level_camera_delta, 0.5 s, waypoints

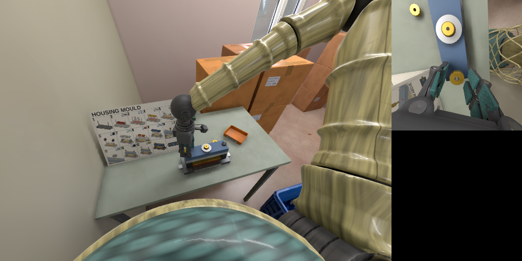R -38 485 348, 0 100 0, -18 0 -98, 44. Base. Head -13 46. Camera 624, 0 72 69, 100 0 0

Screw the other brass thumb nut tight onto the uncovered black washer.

R503487502500496500506 B500500500
